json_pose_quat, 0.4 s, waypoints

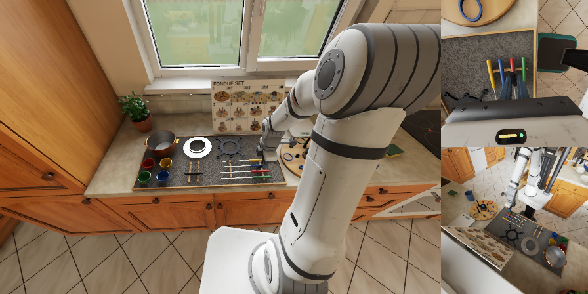R 449 18 90, 1 -6 -100, -98 -18 0, 11. Base. Camera 1 160 687, 66 9 -75, 13 -99 0
{"arm": {"position": [0.449, 0.018, 0.090], "rotation": [0.018, 0.767, -0.641, 0.024], "gripper": 0.011}, "base": [0.000, 0.000, 0.000]}

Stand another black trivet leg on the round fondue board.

{"arm": {"position": [0.491, -0.138, 0.104], "rotation": [0.154, 0.746, -0.620, 0.189], "gripper": 0.000}}
